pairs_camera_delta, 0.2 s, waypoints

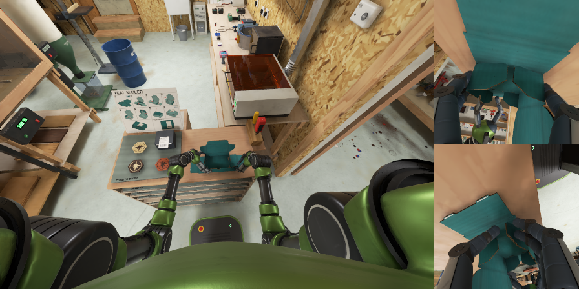R 136 135 918, -42 46 78, -26 76 -59, 22, tips 0 -20 145, 12 19 146, -12 20 147. L -60 114 926, 65 38 66, -12 -80 58, 111, tips 0 66 145, 12 -61 148, -12 -62 147. Base. Camera 1761, 0 -53 -85

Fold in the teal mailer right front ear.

R: position x=-13 y=-18 z=+12 rotation rx=+0.0 ry=+0.1 rz=+0.2 grip=-1 thumb thumb_x=+0 thumb_y=+0 thumb_z=+0 index index_x=+0 index_y=+0 index_z=+1 middle middle_x=+0 middle_y=-1 middle_z=+0 | L: position x=+0 y=+1 z=+2 rotation rx=-0.2 ry=+0.0 rz=-0.1 grip=-14 thumb thumb_x=+0 thumb_y=-23 thumb_z=+3 index index_x=+0 index_y=+26 index_z=+2 middle middle_x=+0 middle_y=+19 middle_z=+2 | base forward=+0 left=+0 turn_left=+0.0
